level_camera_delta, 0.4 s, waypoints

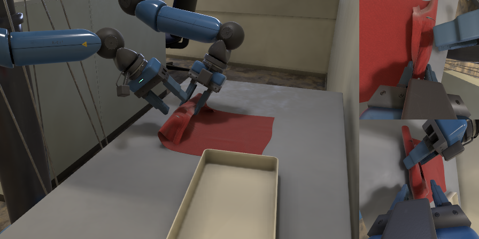R -19 348 886, 69 72 7, 71 -64 -29, 58. L 26 384 943, -49 86 -16, -84 -41 35, 33. Base. Camera 428, 0 41 91, 100 1 0

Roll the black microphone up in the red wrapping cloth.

R517518516486500464500 L499492500502500506490 B501499500
